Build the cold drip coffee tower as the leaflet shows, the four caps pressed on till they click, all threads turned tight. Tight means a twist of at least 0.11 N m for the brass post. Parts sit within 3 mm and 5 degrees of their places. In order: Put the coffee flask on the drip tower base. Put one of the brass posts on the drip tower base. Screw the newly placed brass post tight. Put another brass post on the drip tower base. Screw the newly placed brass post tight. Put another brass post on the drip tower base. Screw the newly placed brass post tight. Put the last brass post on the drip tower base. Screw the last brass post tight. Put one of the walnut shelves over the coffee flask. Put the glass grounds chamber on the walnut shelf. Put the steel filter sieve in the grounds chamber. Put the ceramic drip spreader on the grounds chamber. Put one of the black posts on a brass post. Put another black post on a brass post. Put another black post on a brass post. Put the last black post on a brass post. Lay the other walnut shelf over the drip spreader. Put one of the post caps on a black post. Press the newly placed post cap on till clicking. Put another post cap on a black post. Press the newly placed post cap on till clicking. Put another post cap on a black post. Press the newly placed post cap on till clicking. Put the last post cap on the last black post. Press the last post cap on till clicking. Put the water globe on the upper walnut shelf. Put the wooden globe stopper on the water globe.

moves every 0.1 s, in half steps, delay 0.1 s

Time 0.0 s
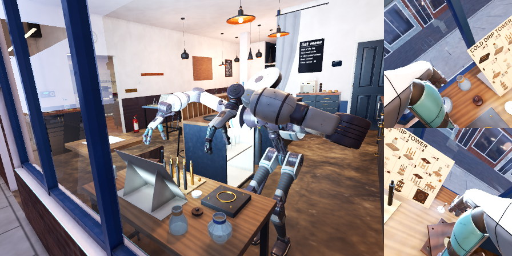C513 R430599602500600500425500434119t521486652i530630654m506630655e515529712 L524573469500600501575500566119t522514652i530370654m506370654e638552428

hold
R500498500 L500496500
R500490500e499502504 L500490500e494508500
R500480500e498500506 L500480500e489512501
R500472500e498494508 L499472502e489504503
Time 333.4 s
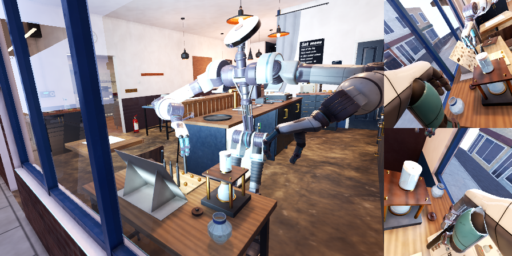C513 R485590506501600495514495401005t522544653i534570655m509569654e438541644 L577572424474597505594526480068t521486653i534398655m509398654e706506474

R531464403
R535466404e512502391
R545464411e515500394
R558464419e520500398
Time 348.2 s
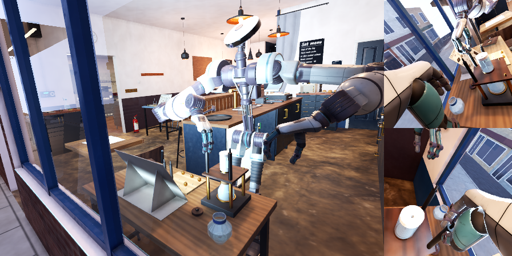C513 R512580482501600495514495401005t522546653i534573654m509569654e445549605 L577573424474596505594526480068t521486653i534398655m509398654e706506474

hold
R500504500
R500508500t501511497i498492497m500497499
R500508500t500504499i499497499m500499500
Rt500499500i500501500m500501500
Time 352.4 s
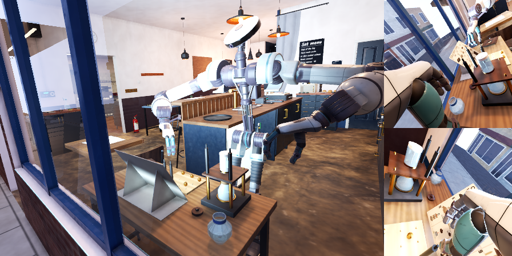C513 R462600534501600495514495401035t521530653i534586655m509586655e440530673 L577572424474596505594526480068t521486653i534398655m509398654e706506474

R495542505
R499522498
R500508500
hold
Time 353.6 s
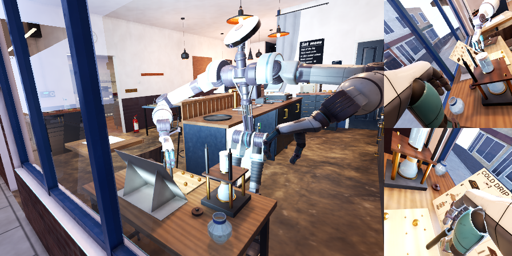C513 R461620535501600495514495401029t521533653i534583654m509583654e443537673 L577573424474596505594526480068t521486653i534398655m509398654e706506474

Rt500502500i500499500m500499500
R500500500t500502500i500499500m500499500
Rt500506499i500498500m500497500
Rt500502500m500498500
Rt500503500i500496500m500496500
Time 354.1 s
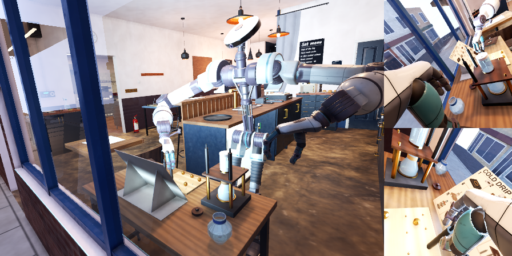C513 R461621535501600495514495401020t522539653i533580654m509579654e444538673 L577573424474596505594526480068t521486653i534398655m509398654e706506474

Rt500502500i500496500m500496500
Rt500503500i500496500m500496500
Rt500503500i500496500m500496500
Rt500503500i500496500m500496500
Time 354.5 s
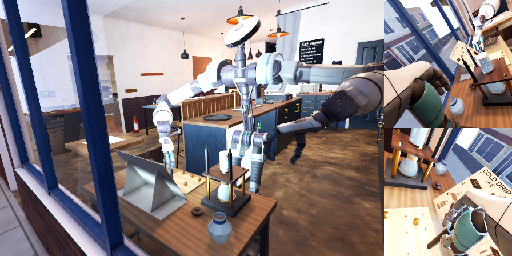C513 R461621535501600495514495401014t522541653i533576654m509575654e444538673 L577573424474596505594526480068t521486653i534398655m509398654e706506474

Rt500503500i500496500m500496500
Rt500498500i500495500m500496500
R500502500t500502499i500499499m500499499
Rt501510497i499497498m500497498
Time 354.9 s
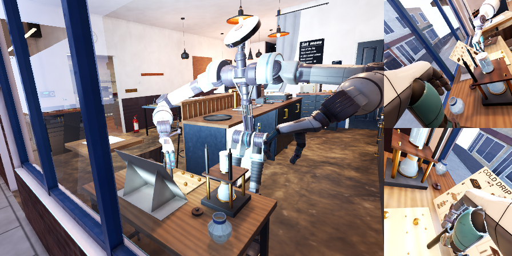C513 R461621535501600495514495401009t522541653i534572655m509571655e444538673 L577572424474596505594526480068t521486653i534398655m509398654e706506474

Rt501518495i499496498m500495497
R500500500t501517495i499494498m500494497
Ri499493498m499493497
Ri498492498m499492497
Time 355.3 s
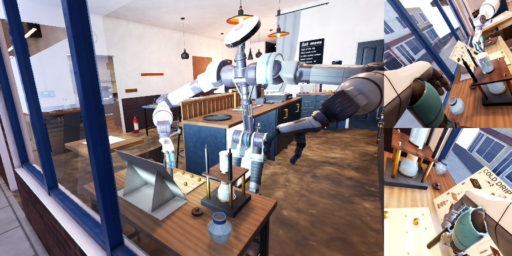C513 R461621535501600495514495401006t522545652i534572654m509572654e444539673 L577573424474596505594526480068t521486653i534398655m509398654e706506474

hold
hold
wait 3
R500486500
R502470499
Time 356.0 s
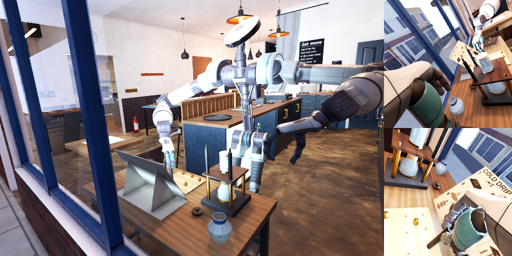C513 R461621535501600495514495401006t522545652i533571654m508571654e444538673 L577573424474596505594526480068t521486653i534398655m509398654e706506474

R512460495e492482498
R528456489500496500500
R551450479502492501500
R572448472502490501500
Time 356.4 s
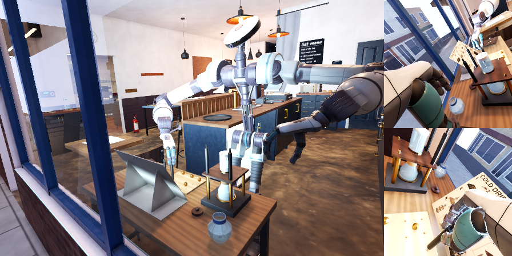C513 R465612534501600495516495401006t522544652i533571654m508571654e442536671 L577572424474596505594526480068t521486653i534398655m509398654e706506474

R579446468500490500500
R581446469501488498500
R581446469501488498500
R581446469500490500500
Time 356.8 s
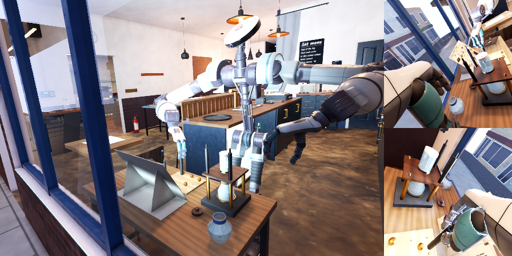C513 R482601527501600496524495403006t522545652i533571654m508571654e441540662 L577573424474596505594526480068t521486653i534398655m509398654e706506474

R581446469500490500500
R579446468501488498500e494510432
R581446469501488498500e494508426
R579446468500488500500
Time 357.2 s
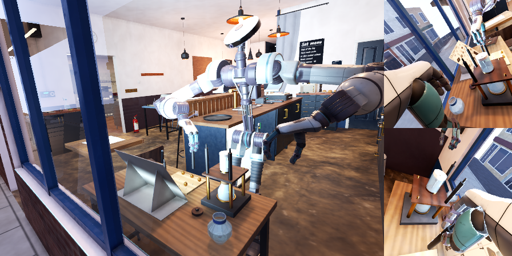C513 R498590521502600496531495405006t522545652i533571654m508571654e440542651 L577572424474596505594526480068t521486653i534398655m509398654e706506474

R581448469500488500500
R581446469500490500500
R581446469501490498500
R579448470501488498500
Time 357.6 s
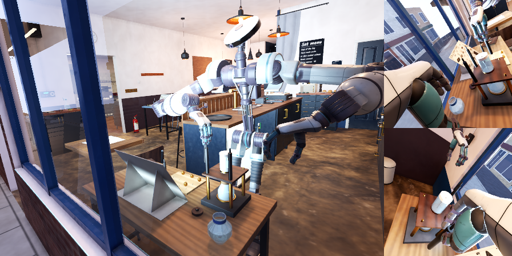C513 R515579514502600496539496408006t522545652i533571654m508571654e440545633 L577572424474597505594526480068t521486653i534398655m509398654e706506474

R572456472500490500500
R561470475500492500500
R540496484
R518516495499496498500
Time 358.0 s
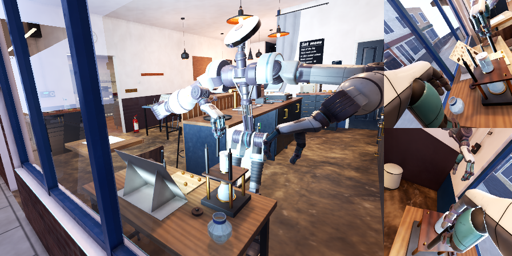C513 R532569507502600496546496411006t522545652i533571654m508571654e443547612 L577573424474597505594526480068t521486653i534398655m509398654e706506474

R506526500e504508507
R500524500
R500514500
R500506500
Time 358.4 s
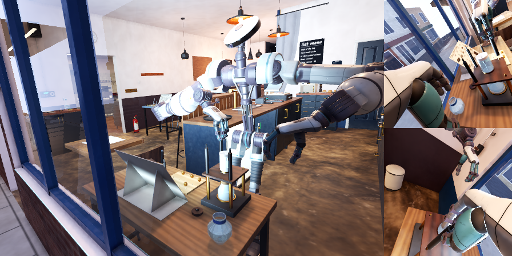C513 R533574507503600496547495412006t522545652i533571654m508571654e443548613 L577572424474596505594526480068t521486653i534398655m509398654e706506474

R500500500
hold
hold
R500506500t500514495i499493497
